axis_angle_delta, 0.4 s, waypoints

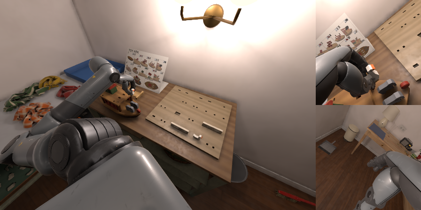R 421 -437 341, 0 0 -100, 36 -93 0, 96, tips 17 -13 122, 29 106 123, 6 107 125, -18 107 121. L 286 561 205, 0 -1 -100, -95 -32 0, 8, tips 17 -36 123, 25 -60 124, 6 -59 125, -13 -42 57. Base. Head 52 46. Camera 100 63 614, 43 55 -72, 78 -62 0

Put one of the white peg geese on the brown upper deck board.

right position: 0.0 0.0 0.0
left position: -5.1 6.4 0.5; rotation: 0.16 0.91 0.37 0.2; gripper: 0.0; thumb: 0.5 -3.2 -1.6; index: -0.1 1.7 -0.7; middle: 0.0 1.8 -0.9; ring: 0.0 0.1 0.0
base: 0.0 0.0 0.0
